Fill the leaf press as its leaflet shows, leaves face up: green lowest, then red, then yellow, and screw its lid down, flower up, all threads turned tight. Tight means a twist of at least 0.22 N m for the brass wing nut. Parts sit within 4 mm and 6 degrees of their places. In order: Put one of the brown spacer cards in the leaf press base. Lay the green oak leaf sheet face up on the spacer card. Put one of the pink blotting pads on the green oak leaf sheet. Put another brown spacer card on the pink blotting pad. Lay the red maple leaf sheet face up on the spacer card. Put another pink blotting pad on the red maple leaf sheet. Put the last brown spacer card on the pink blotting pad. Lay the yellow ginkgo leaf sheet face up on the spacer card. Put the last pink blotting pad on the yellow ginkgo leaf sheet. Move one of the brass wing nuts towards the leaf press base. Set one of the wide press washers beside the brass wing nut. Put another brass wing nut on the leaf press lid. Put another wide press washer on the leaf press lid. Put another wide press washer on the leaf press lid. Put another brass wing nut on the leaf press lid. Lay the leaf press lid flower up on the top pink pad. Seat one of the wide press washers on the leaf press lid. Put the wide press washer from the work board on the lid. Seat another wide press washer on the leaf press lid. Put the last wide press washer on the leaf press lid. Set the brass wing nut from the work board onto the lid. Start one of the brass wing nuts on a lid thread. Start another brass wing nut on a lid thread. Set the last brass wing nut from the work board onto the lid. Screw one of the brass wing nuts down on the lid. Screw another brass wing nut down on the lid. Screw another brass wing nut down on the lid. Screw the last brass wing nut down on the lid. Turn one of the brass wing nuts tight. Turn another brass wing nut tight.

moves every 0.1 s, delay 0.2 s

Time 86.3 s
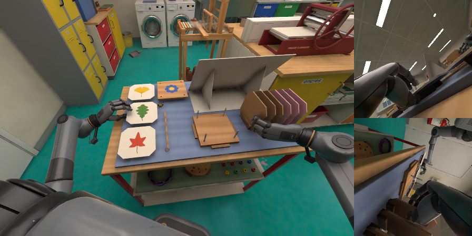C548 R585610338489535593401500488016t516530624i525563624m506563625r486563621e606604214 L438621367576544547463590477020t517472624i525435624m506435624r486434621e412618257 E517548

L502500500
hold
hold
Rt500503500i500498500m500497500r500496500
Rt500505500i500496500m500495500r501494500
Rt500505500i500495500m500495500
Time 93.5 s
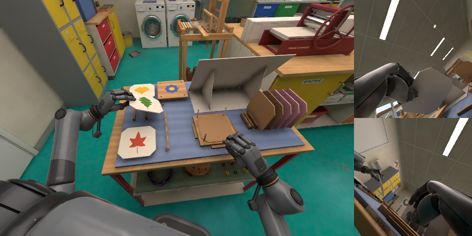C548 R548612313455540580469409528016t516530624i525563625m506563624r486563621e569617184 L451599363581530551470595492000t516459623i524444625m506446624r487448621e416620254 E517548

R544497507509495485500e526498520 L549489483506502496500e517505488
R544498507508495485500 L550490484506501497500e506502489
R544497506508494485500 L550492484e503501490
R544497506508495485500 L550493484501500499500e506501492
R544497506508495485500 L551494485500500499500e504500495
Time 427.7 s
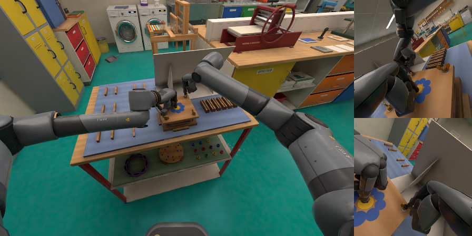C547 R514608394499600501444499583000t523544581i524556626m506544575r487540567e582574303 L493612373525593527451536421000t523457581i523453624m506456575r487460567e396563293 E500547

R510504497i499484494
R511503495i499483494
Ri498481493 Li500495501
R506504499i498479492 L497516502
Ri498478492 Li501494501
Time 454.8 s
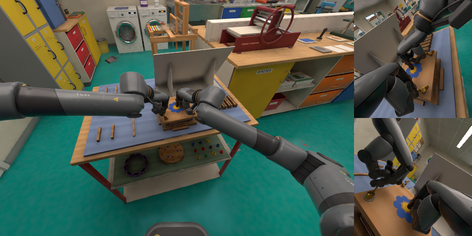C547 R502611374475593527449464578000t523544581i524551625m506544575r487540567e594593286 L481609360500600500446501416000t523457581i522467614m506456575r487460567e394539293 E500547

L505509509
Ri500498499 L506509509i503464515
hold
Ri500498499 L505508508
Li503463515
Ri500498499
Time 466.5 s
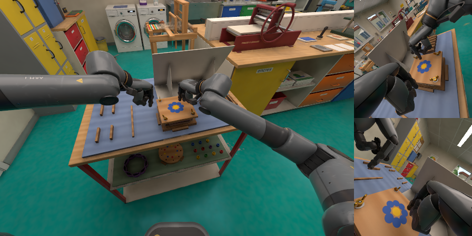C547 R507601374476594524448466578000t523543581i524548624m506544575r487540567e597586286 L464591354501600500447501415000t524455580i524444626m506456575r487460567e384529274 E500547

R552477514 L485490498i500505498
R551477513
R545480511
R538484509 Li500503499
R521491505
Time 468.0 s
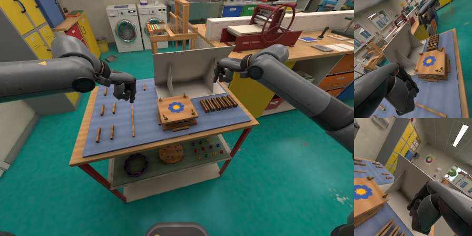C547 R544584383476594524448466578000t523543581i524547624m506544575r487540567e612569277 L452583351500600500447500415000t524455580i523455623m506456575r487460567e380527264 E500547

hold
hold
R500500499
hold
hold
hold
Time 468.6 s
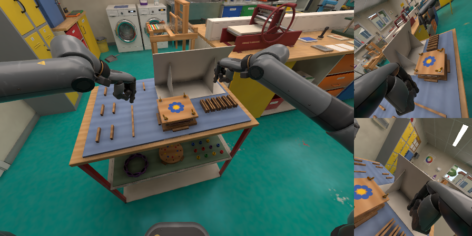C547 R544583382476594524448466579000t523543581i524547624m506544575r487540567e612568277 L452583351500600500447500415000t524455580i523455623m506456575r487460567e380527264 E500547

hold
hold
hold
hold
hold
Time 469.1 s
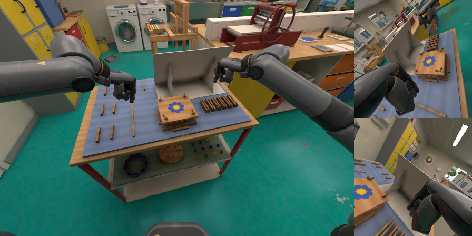C547 R544584382476594524448466579000t523543581i524547624m506544575r487540567e613568277 L452583351500600500447500415000t524455580i523455623m506456575r487460567e380527264 E500547

hold
hold
hold
hold
hold
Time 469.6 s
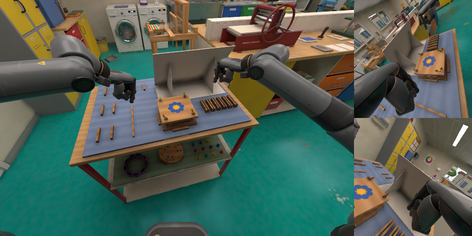C547 R544584382476594524448466579000t523543581i524547624m506544575r487540567e613568277 L452583351500600500447500415000t524455580i523455623m506456575r487460567e380527264 E500547

done
